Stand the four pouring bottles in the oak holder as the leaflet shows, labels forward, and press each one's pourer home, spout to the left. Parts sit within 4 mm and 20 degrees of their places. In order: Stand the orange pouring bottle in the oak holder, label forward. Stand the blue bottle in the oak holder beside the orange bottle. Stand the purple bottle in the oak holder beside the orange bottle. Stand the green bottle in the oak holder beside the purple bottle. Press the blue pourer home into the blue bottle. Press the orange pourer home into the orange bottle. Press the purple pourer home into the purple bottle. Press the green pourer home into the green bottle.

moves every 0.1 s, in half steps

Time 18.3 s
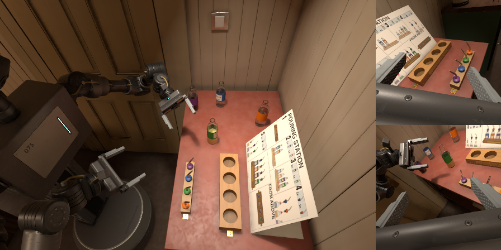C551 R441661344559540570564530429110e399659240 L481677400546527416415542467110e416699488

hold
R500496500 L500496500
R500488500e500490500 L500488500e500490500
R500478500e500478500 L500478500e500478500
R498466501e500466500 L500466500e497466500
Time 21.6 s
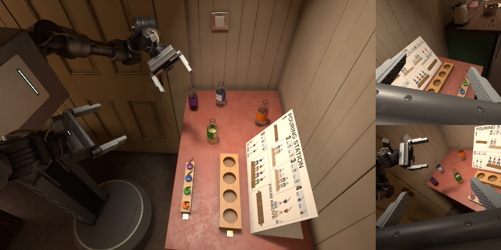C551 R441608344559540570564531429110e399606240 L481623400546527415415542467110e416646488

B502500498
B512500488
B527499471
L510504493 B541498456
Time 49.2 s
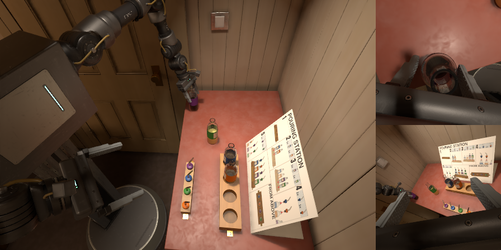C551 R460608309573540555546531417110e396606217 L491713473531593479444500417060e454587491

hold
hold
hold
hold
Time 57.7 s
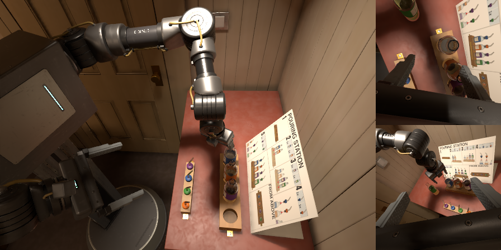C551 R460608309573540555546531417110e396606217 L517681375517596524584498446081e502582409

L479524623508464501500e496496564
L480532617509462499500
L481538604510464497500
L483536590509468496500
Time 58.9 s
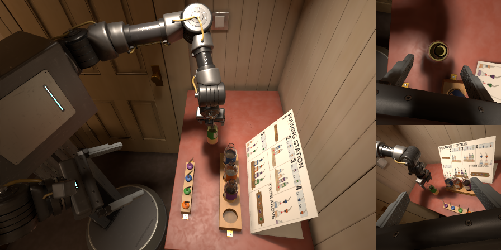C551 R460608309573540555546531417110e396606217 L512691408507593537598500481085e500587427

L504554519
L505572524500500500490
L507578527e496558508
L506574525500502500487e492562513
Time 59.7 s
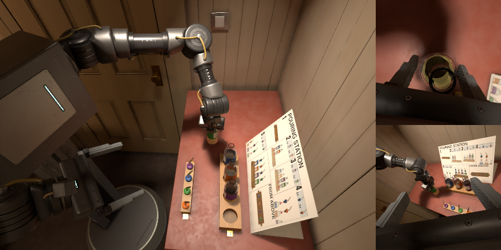C551 R460608309573540555546531417110e396606217 L513713416507593537598500481069e498605430

hold
L499500498500500500472
hold
hold
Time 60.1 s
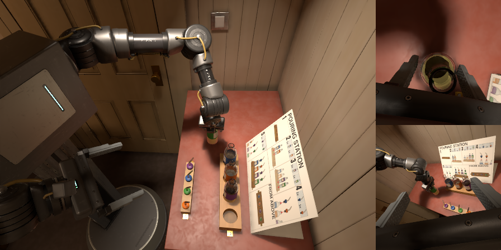C551 R460608309573540555546531417110e396606217 L513713416507593537598500481069e498605430

hold
hold
hold
hold
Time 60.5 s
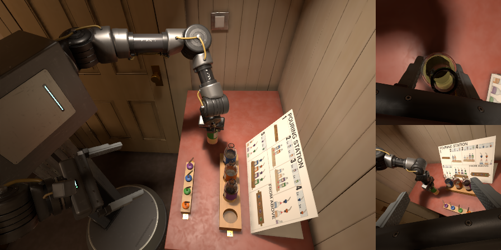C551 R460608309573540555546531417110e396606217 L513713415507593537598500481053e498605430

hold
L500484500
L500470500
L500454493500510500500
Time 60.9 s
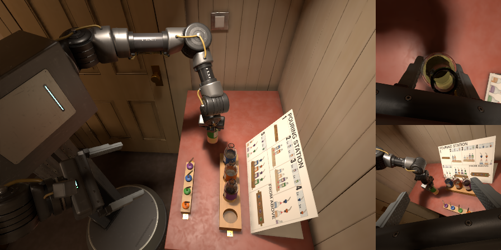C551 R460608309573540555546531417110e396606217 L514711416507593537598500481053e498603431

L497450482500522500500
L498460472500532500500
L497478468500538500500
L497490465500542500500
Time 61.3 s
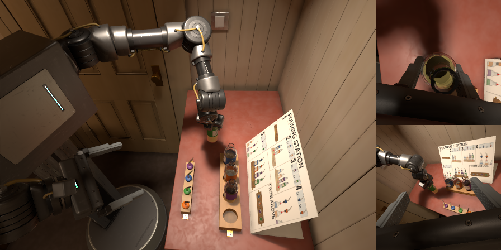C551 R460608309573540555546531417110e396606217 L513703411514593535593500462053e499599431

L497494465500542500500
L497496465500542500500e504492482
L496496466500542500500
L495494465500540500500
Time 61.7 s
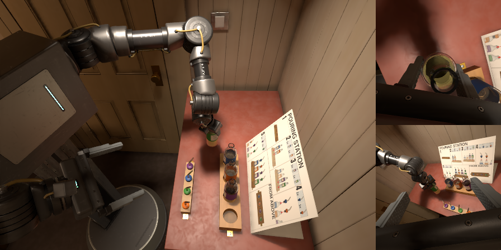C551 R460608309573540555546531417110e396606217 L513703404524593529578500437053e499598429

L495494462500540500500
L497494458500542500500
L495494455500542500500
L494494450500542500500
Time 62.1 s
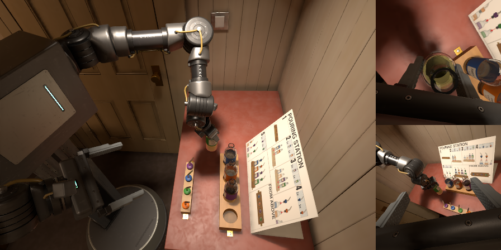C551 R460608309573540555546531417110e396606217 L512702396531593522557500418053e500597426

L492494447500542500500e500512490
L493494441500542500500
L490494438500542500500
L491494433500542500500
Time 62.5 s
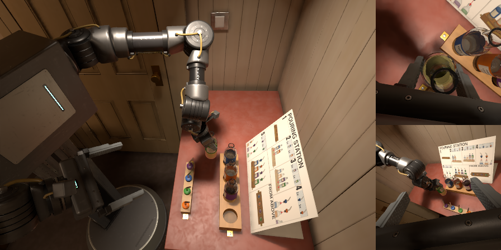C551 R460608309573540555546531417110e396606217 L511701387535593513535500406053e500599423

L491492428500542500500
L490492421500542500500
L489490415498542501500
L488490408498542501500e501494446
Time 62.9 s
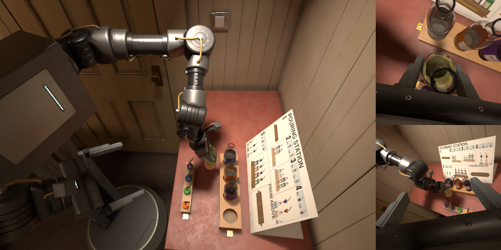C551 R460608309573540555546531417110e396606217 L509700370537593502503500400053e501599415

L488490403499542498500
L488490400499542498500
L489490402500542500500
L496490405500542500500
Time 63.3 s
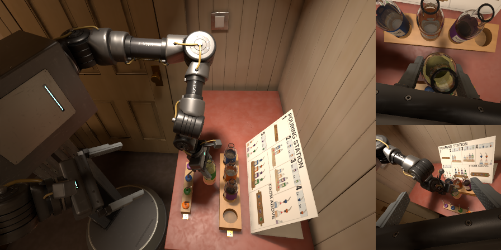C551 R460608309573540555546531417110e396606217 L507699351536593491474500403053e501598404

L501490411500542500500
L507490419498542501500e496492466
L511490426498542501500e496488471
L519490433499542498500
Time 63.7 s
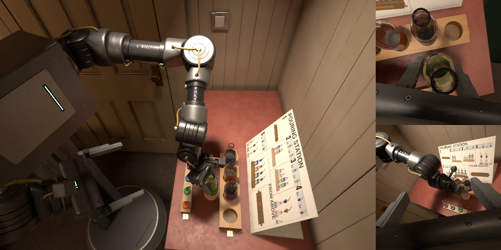C551 R460608309573540555546531417110e396606217 L508697334531593481448500415053e501597397

L526490440499542498500
L535492448499542498500
L542492455500542500500
L547492462500542500500
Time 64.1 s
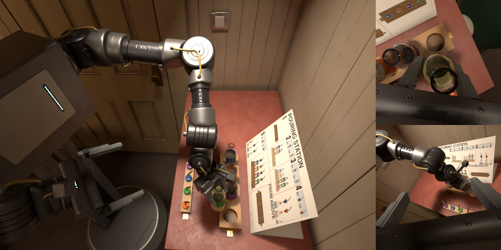C551 R460608309573540555546531417110e396606217 L513696324526593473428500430053e500596394

L548494464500542500500
L544500469499538498500
L536506472499532498500
L524518483499522498500
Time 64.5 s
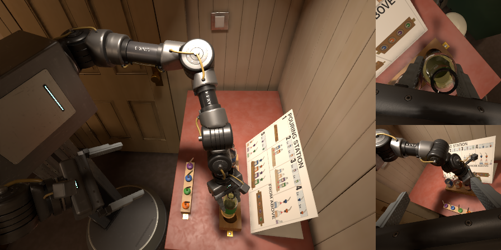C551 R460608309573540555546531417110e396606217 L522696317518593467412500452053e500597390

L511526492
L503520500500502500500
hold
hold
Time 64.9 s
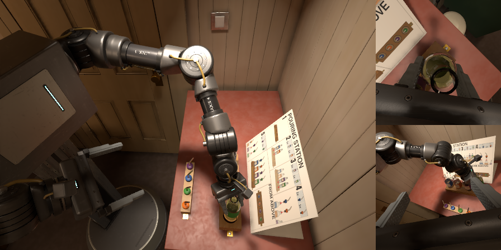C551 R460608309573540555546531417110e396606217 L525700316516593466409500458053e499600388

hold
hold
L497510500
L497522500
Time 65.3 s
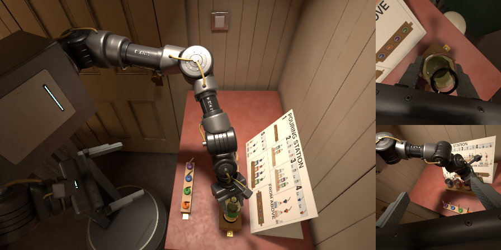C551 R460608309573540555546531417110e396606217 L525701315516593466409500458053e499600388

L497536500
L500538500
L497538500
L498528501
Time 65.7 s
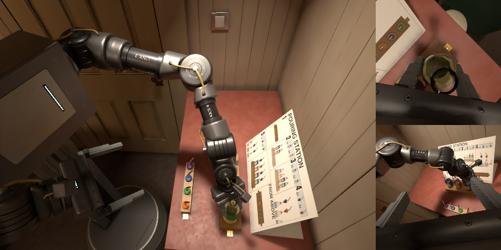C551 R460608309573540555546531417110e396606217 L524708315515593466409500458053e498606386

L498516501
hold
L498500501
hold
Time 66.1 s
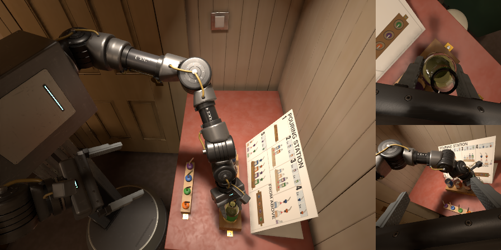C551 R460608309573540555546531417110e396606217 L524711315516593466409500458053e497607386

hold
L500502500500500500514
hold
hold
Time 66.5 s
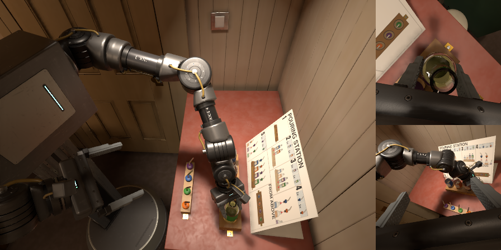C551 R460608309573540555546531417110e396606217 L524711315516593466409500458062e497608386

hold
hold
hold
hold
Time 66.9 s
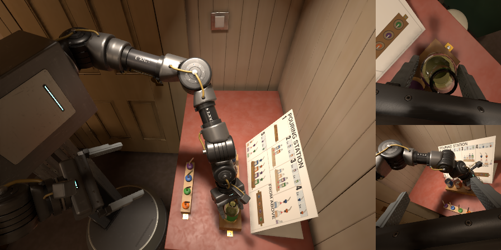C551 R460608309573540555546531417110e396606217 L524711315516593466409500458067e497608386

hold
L496486505
L495470511
L492446520
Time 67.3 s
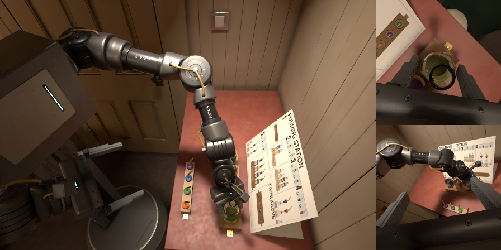C551 R460608309573540555546531417110e396606217 L524709316516593466409500458067e498606388

L484430529500502500496
L465428540495506503500
L441440549490514507489
L422466563487522509500
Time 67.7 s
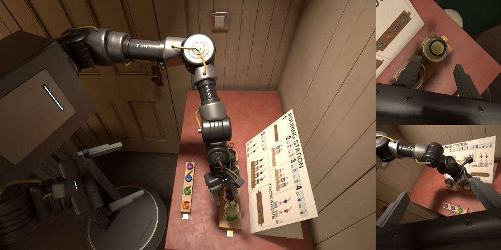C551 R460608309573540555546531417110e396606217 L517695323513592462408497462056e501596401

L412488570483528507492
L416514579482530506500
L423528584481530504494
L429540590482528503500e474550619
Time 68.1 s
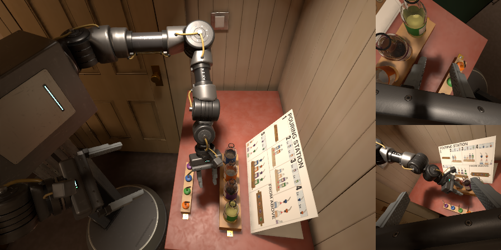C551 R460608309573540555546531417110e396606217 L503695336503588452403492479043e500598423

L436542590483528500495
L443544592482526496500
L447542594483526493500
L453540590483522490500
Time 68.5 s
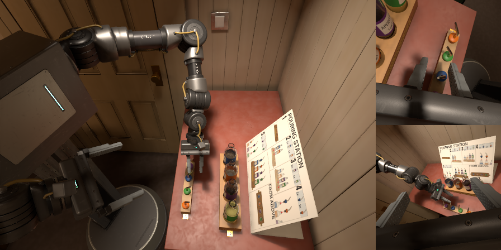C551 R460608309573540555546531417110e396606217 L490704356494581441400492500037e493607445

L463536580485518489500e450534585
L474528560487514489500e454532570
L485518540493510493500
L493508517
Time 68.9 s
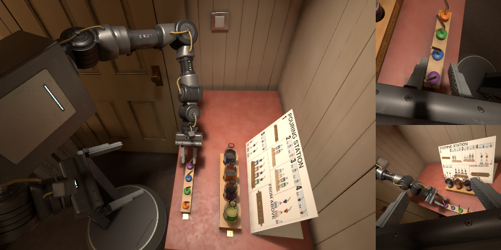C551 R460608310573540555546531417110e396606217 L484710369493576435401500511037e485612458

hold
L499502498500500500500
hold
L498500501
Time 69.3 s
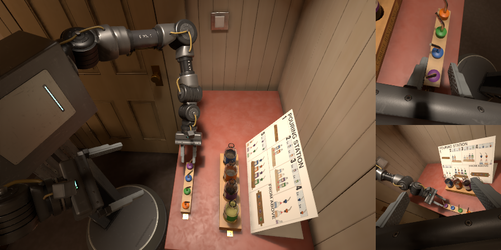C551 R460608309573540555546531417110e396606217 L484711369493576435401500511037e484612459

L498506497
L498516487
L496534471500500500493
L495550455
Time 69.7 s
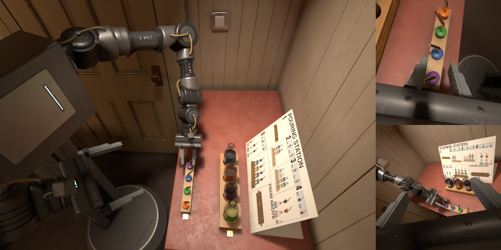C551 R460608309573540555546530417110e396606217 L483713368493576435401500511037e485615456

L495554452498500501487
L497544461
L498526477
hold
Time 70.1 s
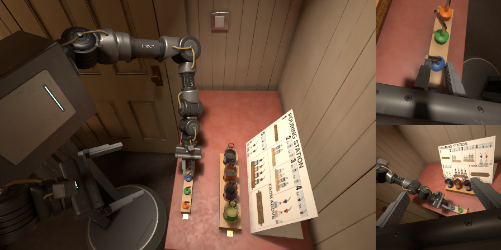C551 R460608309573540555546531417110e396606217 L483722360492575434401499511024e487623447

L499502498
L500500500
L500500500502500499476
hold
